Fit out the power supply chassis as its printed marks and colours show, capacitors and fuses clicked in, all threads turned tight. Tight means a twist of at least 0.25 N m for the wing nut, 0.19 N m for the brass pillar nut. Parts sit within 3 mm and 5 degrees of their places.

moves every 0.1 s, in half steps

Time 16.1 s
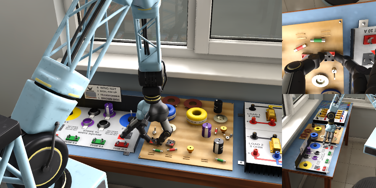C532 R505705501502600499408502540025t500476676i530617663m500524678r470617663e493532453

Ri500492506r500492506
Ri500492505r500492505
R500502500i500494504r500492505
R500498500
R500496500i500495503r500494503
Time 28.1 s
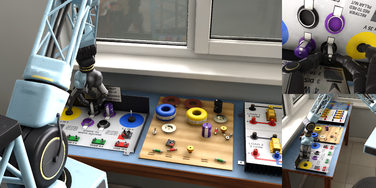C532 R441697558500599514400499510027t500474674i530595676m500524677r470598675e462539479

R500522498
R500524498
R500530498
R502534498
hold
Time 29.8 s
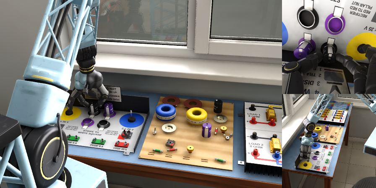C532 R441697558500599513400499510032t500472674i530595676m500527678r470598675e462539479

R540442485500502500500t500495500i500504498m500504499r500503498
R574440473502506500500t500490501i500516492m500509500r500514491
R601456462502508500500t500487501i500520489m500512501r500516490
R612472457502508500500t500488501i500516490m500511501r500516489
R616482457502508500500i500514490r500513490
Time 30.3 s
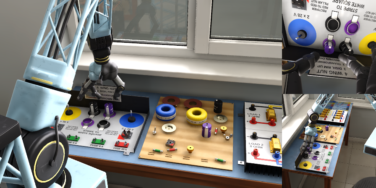C532 R462684550501599515401499515054t500461675i530614666m500538678r470614665e473529464

R616482455502508498500i500510492m500504500r500510492
R616482455504508498500
R616484455504508498500i500503497
R619484462502508498500r500501499
R619482480502508498500i500501499
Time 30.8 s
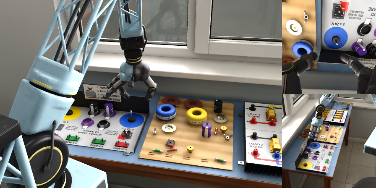C532 R494679538503598518402499522062t500457675i530624658m500542678r470624657e487525449

R613486517502506498500
R603494552500504500500
R585500585500502500500
R571508599
R555528595
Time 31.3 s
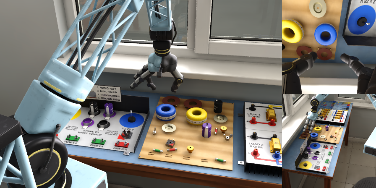C532 R520678554503598519403498525062t500457675i530625657m500542678r470624657e501538452

R545548582
R526554553
R509546525
R499526508
R498510502
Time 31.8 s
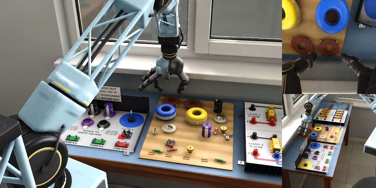C532 R526689566504598519403499525062t500457675i530625657m500542678r470624657e506551463

hold
hold
hold
hold
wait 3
R499518506
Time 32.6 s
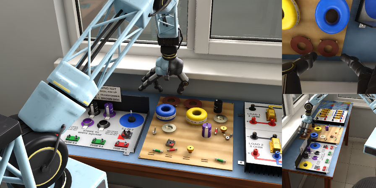C532 R526689566504598519403499525062t500457675i530625657m500542678r470624657e506551463

R501536510
R504548517
R506550519
R504546515
R501540508e509530513
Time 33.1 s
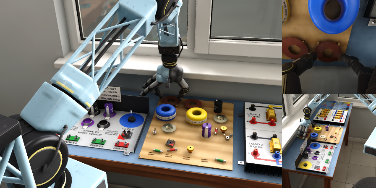C532 R527701570504598519403499525062t500457675i530625657m500542678r470624657e507560469

R502520502
hold
R500506500t500499501
Rt500498501
Rt500501501m500499500
Rt500504500m500495500
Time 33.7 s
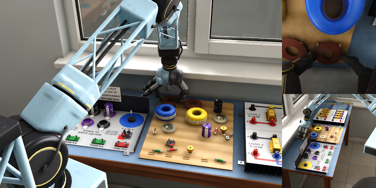C532 R527703571505598519403500525062t500457676i530625657m500542678r470624657e508562470

Rt500508500m500492500
Rt500506500m500493500
Ri500498502m500492499r500498502
Rt500510498i500493506m500485497r500493506
Rt500513497m500479495
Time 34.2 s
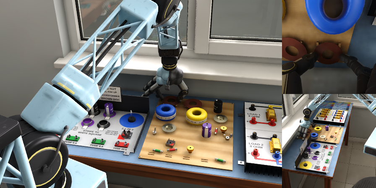C532 R527703571504598519403499525054t500461676i530621660m500538678r470621660e508562470

Ri500492506r500492506
Ri500492506r500492506
Ri500492506r500492506
Ri500492505r500492505
Ri500492505r500492505
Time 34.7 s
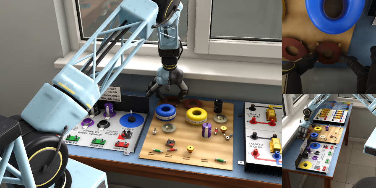C532 R527703571504598519403499525054t500461676i530609669m500538678r470609669e508562470

R500504498i500492505r500492505
R500502498i500492505r500492505
R500500498i500492504r500492504
R500494498
R499476494
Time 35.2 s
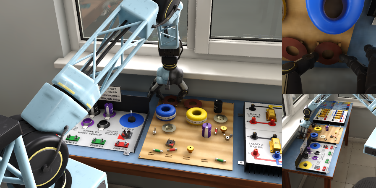C532 R527702570504598519403499525054t500461676i530598675m500538678r470598675e508562470

R497454490i500496501r500496501
R494426481
R489406473
R477404455
R467418436
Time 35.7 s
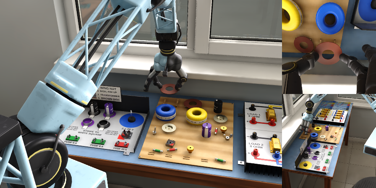C532 R523681562504598520403499525054t500461676i530594676m500538678r470594676e504546459

R454446416
R441474404
R429494405
R419502416498496502500
R404506446498490502500
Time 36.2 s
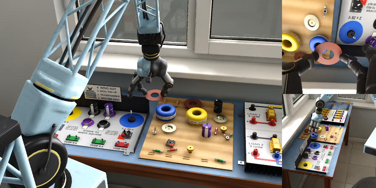C532 R505676538504598520403499523054t500461676i530594676m500538678r470594676e493527445

R392510477498486500500
R384512506498484500500
R383512522498482502500
R386512529500482502500
R386512531500482502500
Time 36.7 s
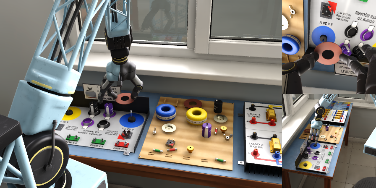C532 R474679542501598520400499508054t500461676i530594676m500538678r470594676e481524452

R384512530500482500500
R386512529500482500500
R386512529500482500500
R386512531500482502500
R386512531500482502500
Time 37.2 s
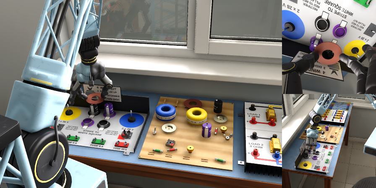C532 R442683550497598519400499490054t500461676i530594676m500538678r470594676e468527463

R386514529500482500500
R386518529500480500500
R392526529500482500500
R413548524502486502500
R438566515502490502500
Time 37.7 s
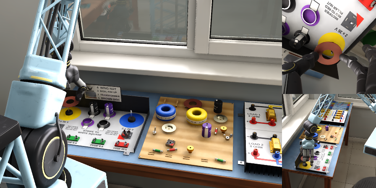C532 R414692557495598518403499475054t500461676i530594676m500538678r470594676e455535477

R467564508
R490550501500498500500
R500526498
hold
hold
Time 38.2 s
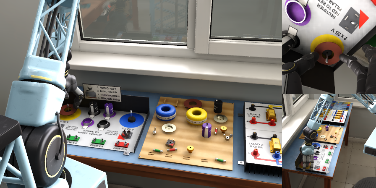C532 R412701557494598518404499474054t500461676i530594676m500538678r470594676e451542484

hold
R502502502496500496500
R502504502493500493500
R502506502495500495500
R502510498
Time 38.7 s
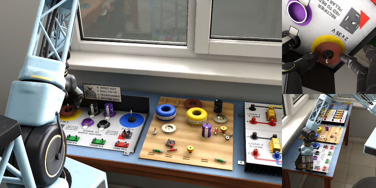C532 R412701558497599515404501474054t500461676i530596675m500538678r470594676e450543485

R502512498
R500516500
R502518500
R502516500
R502512500
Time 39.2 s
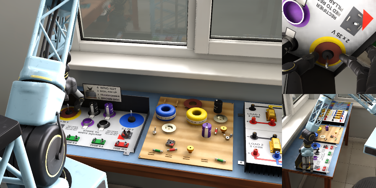C532 R412705558497599514403501474054t500461676i530600673m500538678r470594676e450545487

hold
R502504498i500495503
R502504498500498498500
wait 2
R502502498i500495503r500501500
Rt500509498i500501500m500486496r500508497
